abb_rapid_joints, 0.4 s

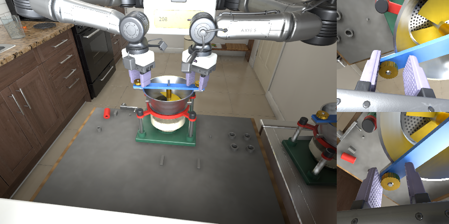R joints 95 34 -103 122 -91 79 -61, 407 -101 219, -1 0 -100, 52 85 0, 37. L joints 86 33 -92 122 85 -88 -122, 406 88 220, 0 0 -100, -52 -85 0, 37. Torso joints 423. Base. Camera 1001 64 549, -79 -9 -61, -12 99 0
T_ROB_R: MoveAbsJ [95.4,34.3,-103.2,122.5,-91.0,78.8,-60.9], vmax, fine, tool0;
T_ROB_R: g_MoveTo 37.2;
T_ROB_L: MoveAbsJ [86.1,33.2,-92.3,122.1,84.8,-87.7,-122.2], vmax, fine, tool0;
T_ROB_L: g_MoveTo 37.1;
Set_torso [423.5];
Set_base [0.0,0.0,0.0];

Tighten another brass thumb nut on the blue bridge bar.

T_ROB_R: MoveAbsJ [95.9,34.1,-103.3,122.4,-90.4,78.8,-103.9], vmax, fine, tool0;
T_ROB_R: g_MoveTo 37.1;
T_ROB_L: MoveAbsJ [86.0,33.1,-92.0,122.0,85.0,-88.2,-79.4], vmax, fine, tool0;
T_ROB_L: g_MoveTo 37.0;
Set_torso [421.3];
Set_base [-0.1,0.0,0.0];
